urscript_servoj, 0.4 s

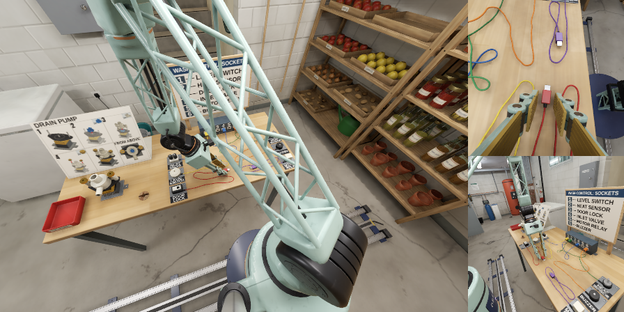R joints -31 43 134 129 -30 -5, 485 117 31, -4 -47 -88, -100 8 0, 33. Torso joints 145. Camera 50 188 745, 56 -18 -81, -30 -95 0
servoj([-0.5346, 0.7528, 2.3417, 2.2551, -0.5248, -0.0813])
rq_move(207)
set_torso([0.145])

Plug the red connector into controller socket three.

servoj([-0.5346, 0.7521, 2.3416, 2.2568, -0.5252, -0.0831])
rq_move(255)
